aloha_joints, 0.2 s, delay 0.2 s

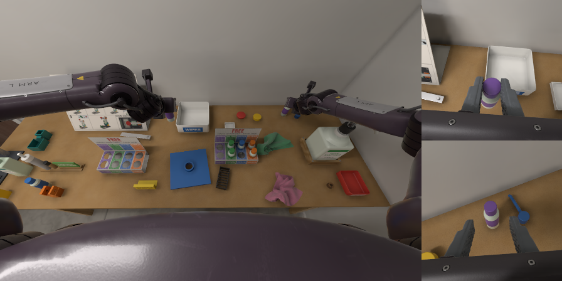R joints 83 48 -118 64 -20 -20 -55, 720 -437 140, 70 -24 -68, -32 -95 1, 50. L joints 102 52 -107 121 -58 -42 -29, 565 174 294, 74 1 -67, 1 -100 0, 24. Torso joints 823. Base. Head 0 57. Camera 126 -1 720, 54 0 -84, 0 -100 0
[1.775, 0.901, -1.875, 2.104, -1.013, -0.729, -0.512, 0.21, 1.451, 0.838, -2.058, 1.123, -0.349, -0.355, -0.967, 0.45, 0.823, 0.000, 0.000, 0.000, 0.001, 1.001]

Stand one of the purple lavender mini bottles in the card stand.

[1.750, 0.623, -1.822, 2.098, -1.148, -0.758, -0.311, 0.17, 1.451, 0.838, -2.058, 1.123, -0.348, -0.355, -0.967, 0.45, 0.823, 0.000, 0.000, 0.000, 0.000, 1.001]
